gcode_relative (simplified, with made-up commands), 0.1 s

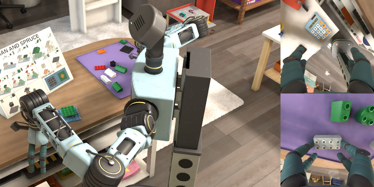R 126 -500 27, -12 5 -99, -42 -91 0, 60, tips 19 -37 131, 19 39 131, -19 35 131, -19 -35 131. L 368 323 287, 0 0 -100, 0 -100 0, 112, tips 19 66 131, 19 -66 131, -19 -66 131, -19 66 131. Base. Camera -25 1112 1231, 8 -77 -63, -99 -13 3

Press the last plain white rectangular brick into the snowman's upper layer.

T1 G91 G1 X0.2 Y-0.3 Z7.4 A0.0 B0.0 C0.0 S60.8
T1 M100 (thumb) 0.0 -3.7 0.0
T1 M100 (index) 0.0 4.2 0.0
T1 M100 (middle) 0.0 -4.4 0.0
T1 M100 (ring) 0.0 4.4 0.0
